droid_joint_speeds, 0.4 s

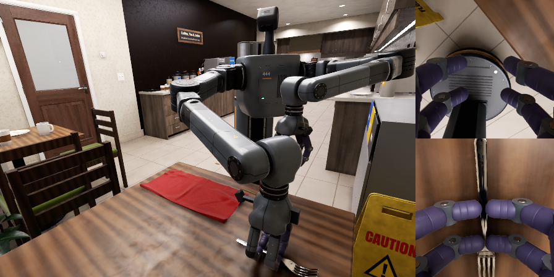R joints 81 43 -94 60 -90 78 63, 731 -291 756, 0 0 -100, -70 71 0, 3, tips 22 -12 156, 22 10 156, -22 9 156, -22 -10 156. L joints 96 22 -100 103 -86 81 -8, 442 -80 858, 0 0 -100, 3 -100 0, 42, tips 22 31 176, 22 -31 176, -22 -31 176, -22 31 176. Torso joints 546. Camera 1090 -485 1194, -94 14 -32, 16 99 -4

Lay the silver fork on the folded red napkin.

[0.10, 0.12, 0.03, 0.18, 0.00, 0.12, 0.05, 1.00, 0.000, 0.000, 0.000, 0.000, 0.000, 0.000, 0.000, 0.000, 0.000, 0.000, 0.000, 0.000, 0.00, 0.00, 0.00, 0.00, 0.00, 0.00, 0.00, 0.72, 0.000, 0.000, 0.000, 0.000, 0.000, 0.000, 0.000, 0.000, 0.000, 0.000, 0.000, 0.000, 0.000]
